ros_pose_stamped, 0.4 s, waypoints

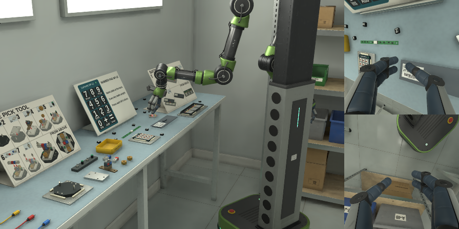R 30 -381 816, 0 0 -100, 67 74 0, 43, tips 0 -30 145, 12 29 147, -12 29 147. L 386 582 967, -1 44 -90, 46 -79 -40, 15, tips 0 16 145, 12 -15 147, -12 -16 147. Base. Camera -1403 1709 1632, 78 -55 -31, -58 -82 0
right_pose: {position: {x: 0.0303, y: -0.3809, z: 0.8155}, orientation: {x: 0.359, y: 0.933, z: -0.002, w: 0.000}}
right_gripper: {position: 0.0427}
right_thumb: {thumb_x: 0.0000, thumb_y: -0.0304, thumb_z: 0.1451}
right_index: {index_x: 0.0115, index_y: 0.0294, index_z: 0.1466}
right_middle: {middle_x: -0.0115, middle_y: 0.0294, middle_z: 0.1467}
left_pose: {position: {x: 0.3864, y: 0.5824, z: 0.9668}, orientation: {x: -0.946, y: -0.231, z: -0.047, w: 0.223}}
left_gripper: {position: 0.0149}
left_thumb: {thumb_x: 0.0000, thumb_y: 0.0165, thumb_z: 0.1454}
left_index: {index_x: 0.0115, index_y: -0.0155, index_z: 0.1467}
left_middle: {middle_x: -0.0115, middle_y: -0.0156, middle_z: 0.1467}
base: {forward: 0.0000, left: 0.0000, turn_left: 0.000}

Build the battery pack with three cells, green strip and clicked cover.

right_pose: {position: {x: 0.0303, y: -0.3810, z: 0.8155}, orientation: {x: 0.359, y: 0.933, z: -0.002, w: 0.000}}
right_gripper: {position: 0.0429}
right_thumb: {thumb_x: 0.0000, thumb_y: -0.0305, thumb_z: 0.1450}
right_index: {index_x: 0.0115, index_y: 0.0291, index_z: 0.1462}
right_middle: {middle_x: -0.0115, middle_y: 0.0291, middle_z: 0.1462}
left_pose: {position: {x: 0.3773, y: 0.6278, z: 0.9653}, orientation: {x: -0.870, y: -0.460, z: -0.029, w: 0.176}}
left_gripper: {position: 0.0151}
left_thumb: {thumb_x: 0.0000, thumb_y: 0.0168, thumb_z: 0.1455}
left_index: {index_x: 0.0115, index_y: -0.0158, index_z: 0.1468}
left_middle: {middle_x: -0.0115, middle_y: -0.0155, middle_z: 0.1467}
base: {forward: 0.0000, left: 0.0001, turn_left: 0.000}
